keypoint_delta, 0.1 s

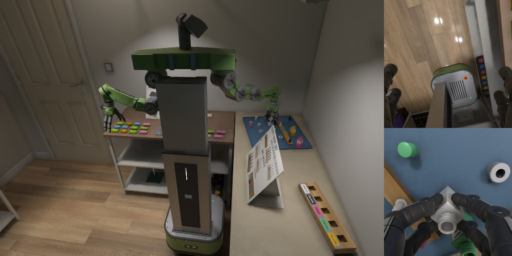R 590 1003 1651, 3 100 5, -88 0 48, 9, tips 19 -13 147, 18 12 147, -18 12 147, -18 -14 146. L -579 830 1394, 0 100 0, 46 0 89, 126, tips 18 74 147, 18 -74 147, -18 -74 147, -18 74 147. Base. Camera 1061, -3 54 84, 100 5 0

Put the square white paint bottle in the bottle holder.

R501493500492500504507500496t500511495i500482492m500482492r500517493 L500500500500500500500500500 B500500500
